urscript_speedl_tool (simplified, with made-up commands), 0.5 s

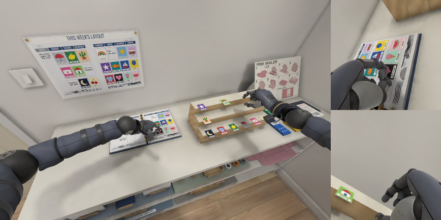R 411 406 523, -21 72 66, -17 -69 70, 10, tips 15 29 125, 16 65 126, 6 43 74, -10 40 66, -22 39 60. L -79 571 419, 2 100 3, -54 4 -84, 0, tips 33 -78 94, 29 -109 121, 6 -41 64, -10 -37 59, -22 -38 54. Base. Head -9 42. Camera 605, 0 67 74, 100 0 0

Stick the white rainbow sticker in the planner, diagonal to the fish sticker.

right: speedl(in_tool([-0.225, 0.021, 0.021, 0.05, 0.00, -0.07]), a=5)
right: rq_move(229)
right: set_thumb([0.000, 0.000, 0.000])
right: set_index([0.000, 0.000, 0.000])
right: set_middle([0.000, 0.000, 0.000])
right: set_ring([0.000, 0.000, 0.000])
right: set_little([0.000, 0.000, 0.000])
left: speedl(in_tool([-0.187, -0.048, -0.034, 0.00, 0.00, 0.11]), a=5)
left: rq_move(255)
left: set_thumb([0.000, 0.000, 0.000])
left: set_index([0.001, -0.003, 0.001])
left: set_middle([0.000, 0.000, 0.000])
left: set_ring([0.000, 0.000, 0.000])
left: set_little([0.000, 0.000, 0.000])
set_base([0.000, 0.000, 0.000])
set_head([0.00, 0.00])
